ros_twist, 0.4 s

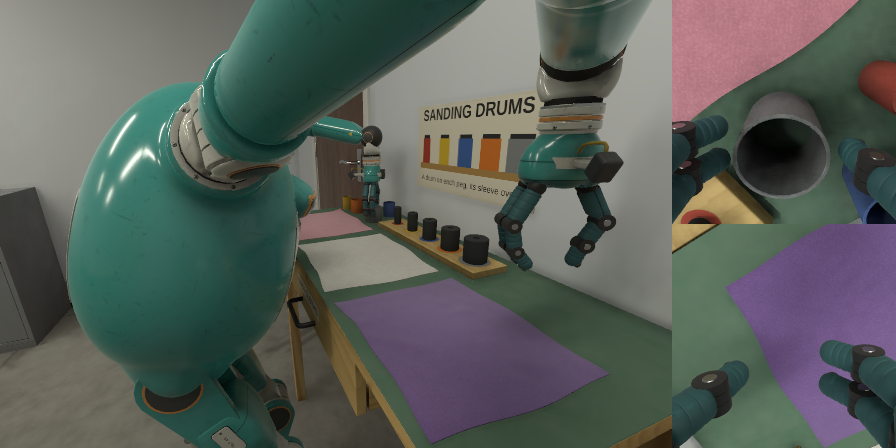R 394 -379 1000, -1 0 -100, -91 42 1, 44, tips 0 -31 145, 12 30 147, -12 30 147. L 483 304 904, 1 -1 -100, 64 77 0, 69, tips 0 44 145, 12 -43 146, -12 -42 147. Base. Camera 28 -640 1160, 31 91 -28, 94 -33 -5

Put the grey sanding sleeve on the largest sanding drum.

right_twist: {linear: {x: 0.000, y: 0.000, z: 0.000}, angular: {x: 0.00, y: 0.00, z: 0.00}}
right_gripper: {position: 0.044}
right_thumb: {thumb_x: 0.000, thumb_y: 0.000, thumb_z: 0.000}
right_index: {index_x: 0.000, index_y: 0.000, index_z: 0.000}
right_middle: {middle_x: 0.000, middle_y: 0.000, middle_z: 0.000}
left_twist: {linear: {x: 0.001, y: -0.004, z: -0.006}, angular: {x: 0.00, y: 0.00, z: 0.00}}
left_gripper: {position: 0.036}
left_thumb: {thumb_x: 0.000, thumb_y: -0.038, thumb_z: 0.000}
left_index: {index_x: 0.000, index_y: 0.039, index_z: 0.001}
left_middle: {middle_x: 0.000, middle_y: 0.039, middle_z: 0.002}
cmd_vel: {linear: {x: 0.000, y: 0.000}, angular: {z: 0.000}}
